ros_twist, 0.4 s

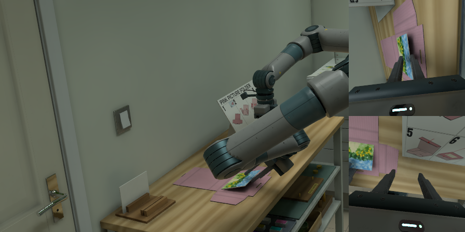R 547 -92 93, 0 0 -100, 12 -99 0, 74. L 503 120 40, 75 -5 -66, -67 -8 -74, 24. Base. Camera -406 1600 794, 62 -74 -28, -78 -62 -11

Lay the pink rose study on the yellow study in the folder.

right_twist: {linear: {x: 0.000, y: 0.000, z: 0.000}, angular: {x: 0.00, y: 0.00, z: 0.00}}
right_gripper: {position: 0.074}
left_twist: {linear: {x: -0.002, y: 0.042, z: 0.086}, angular: {x: -0.02, y: 0.20, z: -0.01}}
left_gripper: {position: 0.043}
cmd_vel: {linear: {x: 0.000, y: 0.000}, angular: {z: 0.000}}
